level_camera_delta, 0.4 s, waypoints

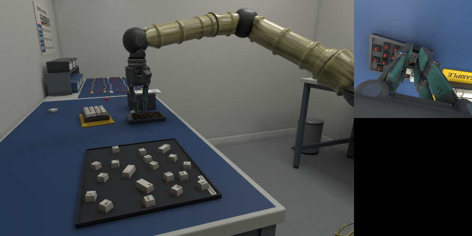R -138 211 848, 0 100 0, -96 0 -29, 15. Camera 1129, 0 28 96, 100 1 0

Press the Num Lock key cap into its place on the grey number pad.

R500517500500500500485
